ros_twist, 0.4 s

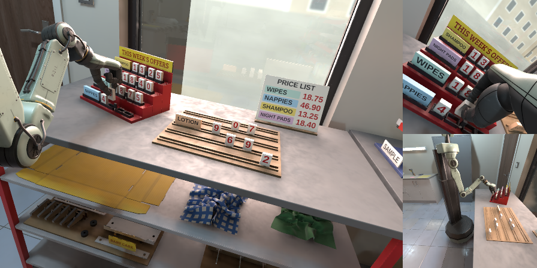R 428 379 942, 23 8 -97, 92 32 24, 0, tips 19 42 149, 22 69 150, 8 54 78, -13 50 69. Base. Camera 173 -541 1269, 55 70 -46, 82 -56 14

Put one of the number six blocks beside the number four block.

twist: {linear: {x: -0.002, y: 0.004, z: -0.001}, angular: {x: 0.00, y: 0.00, z: 0.00}}
gripper: {position: 0.000}
thumb: {thumb_x: 0.000, thumb_y: 0.000, thumb_z: 0.000}
index: {index_x: 0.000, index_y: 0.000, index_z: 0.000}
middle: {middle_x: 0.000, middle_y: 0.000, middle_z: 0.000}
ring: {ring_x: 0.000, ring_y: 0.000, ring_z: 0.000}
cmd_vel: {linear: {x: 0.000, y: 0.000}, angular: {z: 0.000}}
